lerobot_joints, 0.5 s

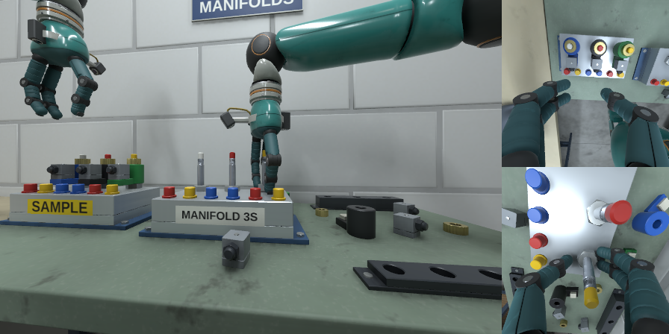R joints 129 40 -79 89 103 -90 63, 500 14 76, 3 0 -100, 97 25 3, 35, tips 0 -28 146, 12 25 146, -12 25 147. L joints 135 97 -78 93 -69 112 -60, 463 397 217, 1 -1 -100, 0 -100 1, 44, tips 0 32 146, 12 -30 147, -12 -30 147. Torso joints 371. Base. Head 6 0. Camera 183 9 106, 99 10 0, 10 -99 0
{"right_j1.pos": 128.6, "right_j2.pos": 40.2, "right_j3.pos": -78.9, "right_j4.pos": 89.4, "right_j5.pos": 103.2, "right_j6.pos": -90.4, "right_j7.pos": 62.9, "right_grip.pos": 28, "right_thumb_x.pos": 0.0, "right_thumb_y.pos": -27.6, "right_thumb_z.pos": 145.7, "right_index_x.pos": 11.5, "right_index_y.pos": 24.7, "right_index_z.pos": 146.1, "right_middle_x.pos": -11.5, "right_middle_y.pos": 25.0, "right_middle_z.pos": 146.6, "left_j1.pos": 134.8, "left_j2.pos": 96.6, "left_j3.pos": -78.4, "left_j4.pos": 93.2, "left_j5.pos": -69.1, "left_j6.pos": 111.8, "left_j7.pos": -59.8, "left_grip.pos": 35, "left_thumb_x.pos": 0.0, "left_thumb_y.pos": 31.7, "left_thumb_z.pos": 145.7, "left_index_x.pos": 11.5, "left_index_y.pos": -29.8, "left_index_z.pos": 146.8, "left_middle_x.pos": -11.5, "left_middle_y.pos": -29.8, "left_middle_z.pos": 146.8, "t1.pos": 371.0, "forward.pos": 0.0, "left.pos": 0.0, "turn_left.pos": 0.0, "pan.pos": 5.9, "tilt.pos": 0.1}

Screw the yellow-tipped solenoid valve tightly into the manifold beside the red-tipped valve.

{"right_j1.pos": 125.4, "right_j2.pos": 40.5, "right_j3.pos": -74.5, "right_j4.pos": 88.8, "right_j5.pos": 101.5, "right_j6.pos": -92.6, "right_j7.pos": -3.1, "right_grip.pos": 27, "right_thumb_x.pos": 0.0, "right_thumb_y.pos": -27.1, "right_thumb_z.pos": 145.9, "right_index_x.pos": 11.5, "right_index_y.pos": 24.5, "right_index_z.pos": 146.1, "right_middle_x.pos": -11.5, "right_middle_y.pos": 25.1, "right_middle_z.pos": 146.5, "left_j1.pos": 135.0, "left_j2.pos": 96.5, "left_j3.pos": -78.3, "left_j4.pos": 93.0, "left_j5.pos": -69.1, "left_j6.pos": 112.1, "left_j7.pos": -59.8, "left_grip.pos": 36, "left_thumb_x.pos": 0.0, "left_thumb_y.pos": 32.0, "left_thumb_z.pos": 146.0, "left_index_x.pos": 11.5, "left_index_y.pos": -30.2, "left_index_z.pos": 146.9, "left_middle_x.pos": -11.5, "left_middle_y.pos": -30.2, "left_middle_z.pos": 146.9, "t1.pos": 369.8, "forward.pos": 0.1, "left.pos": 0.0, "turn_left.pos": 0.0, "pan.pos": 5.9, "tilt.pos": 0.0}
